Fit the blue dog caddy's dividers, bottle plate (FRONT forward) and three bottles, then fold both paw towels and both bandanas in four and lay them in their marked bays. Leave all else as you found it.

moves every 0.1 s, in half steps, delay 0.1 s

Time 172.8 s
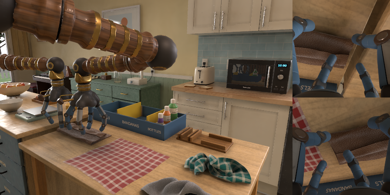C513 R430590488500600501511499599045t500455679i585500679m500520679r431500679e511503423 L389590517501600500407501463052t500545679i585500679m500473681r431500679e286512534

R507518498504492499500 L500518506503508495500
R507518498506492500500 L500518506501508496500
R507518498506492500500 L500518506501508496500
R507520498506492500500 L502518507502508494500
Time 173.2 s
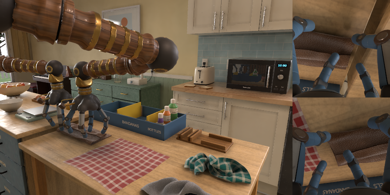C513 R432594488500600505505495600045t500455679i585500679m500520679r431500679e512505421 L389594519504600501405504469046t500545679i585500679m500480679r431500679e284513533

R506518500506492500500 L502518507503508495500
R505518497504494501500 L501518504503508497500
R505516497502496501500 L501514502501504496500
R503514497 L502512501
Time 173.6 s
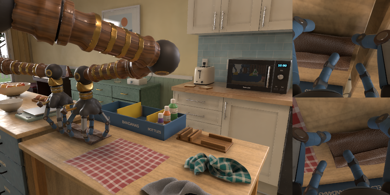C513 R433599488500600508500492600045t500455679i585500679m500520679r431500679e513507419 L390599520508600502404508475045t500545679i585500679m500480679r431500679e282514531

R501512498e497502503 L501512498500500500500
R501512498 L499512496
R501510498 L501510498
R499510496 L500512500r498501500e506502502
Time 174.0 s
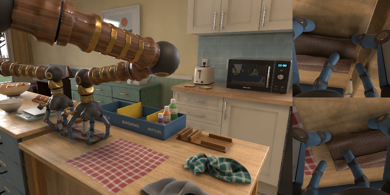C513 R433602488500600508499492600045t500455679i585500679m500520679r431500679e512507419 L390602520508600502404508475045t500545679i585500679m500480679r431499679e282516531

R499510498 L499512498e504502501
R501508498 L498512499r496502501e501506498
L498510499r495504501e499506498
Lr494506501
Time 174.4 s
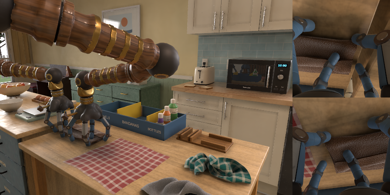C513 R433603488500600508499492600045t500455679i585500679m500520679r431500679e512508419 L390603520508600504403509475045t500545679i585500679m499480679r432498679e283516531

Rt500499500 Lr493507501
Rt500499499 Lt500500499r493509500
Rt500512500 Lr493510499
Rt500509503
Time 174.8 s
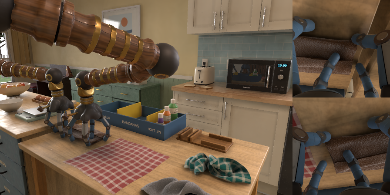C513 R433603488500600508499492600045t500455678i585500679m500520679r431500679e512508419 L390603520508600504403509476044t500545679i585500679m499480679r430500680e283516532

Lr494509498
hold
Lr495507499
hold
